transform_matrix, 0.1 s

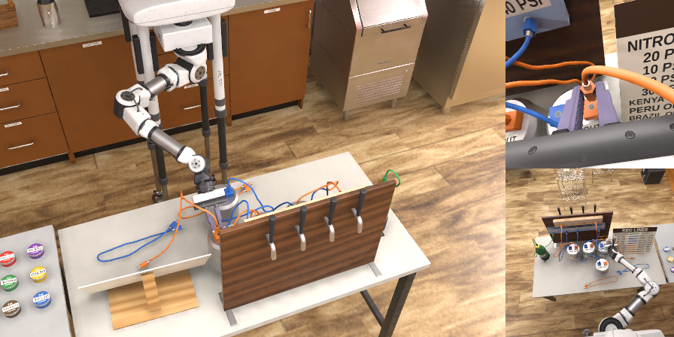R 924 -122 980, 81 0 -58, 0 -100 1, 17. Base. Camera 2066 -445 2450, -66 26 -71, 36 93 1
matrix: 0.581 0.002 0.814 0.924 0.006 -1.000 -0.002 -0.122 0.814 0.006 -0.581 0.980; gripper: 0.017
base: 0.000 0.000 0.000

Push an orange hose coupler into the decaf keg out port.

matrix: 0.588 0.002 0.809 0.918 0.005 -1.000 -0.002 -0.118 0.809 0.005 -0.588 0.977; gripper: 0.000
